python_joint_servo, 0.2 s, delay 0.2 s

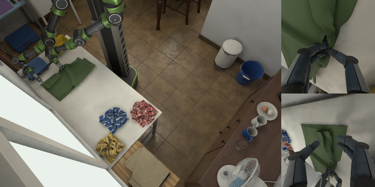R joints 43 32 45 68 -111 70, 546 -423 319, 17 55 -82, -24 -78 -58, 44, tips 0 -31 146, 12 30 147, -12 31 147. L joints -65 50 21 15 -56 132, 348 -335 275, 11 33 -94, -26 -90 -35, 0, tips 0 3 141, 12 -7 144, -12 -8 144. Torso joints 707. Base. Camera 1007 777 1827, -38 -17 -91, -34 94 -3
right.servo_j([0.745, 0.562, 0.787, 1.195, -1.929, 1.220])
right.gripper.move(0.044)
right.move_thumb(0.000, -0.031, 0.146)
right.move_index(0.012, 0.030, 0.147)
right.move_middle(-0.012, 0.031, 0.147)
left.servo_j([-1.139, 0.872, 0.358, 0.260, -0.974, 2.304])
left.gripper.move(0.000)
left.move_thumb(0.000, 0.003, 0.141)
left.move_index(0.012, -0.007, 0.144)
left.move_middle(-0.012, -0.008, 0.144)
torso.move(0.707)
base.move(0.000, 0.000, 0.000)

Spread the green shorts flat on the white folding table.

right.gripper.move(0.045)
left.servo_j([-1.139, 0.873, 0.356, 0.261, -0.972, 2.303])
left.gripper.move(0.016)
left.move_thumb(0.000, 0.023, 0.145)
left.move_index(0.012, -0.022, 0.146)
left.move_middle(-0.012, -0.023, 0.146)
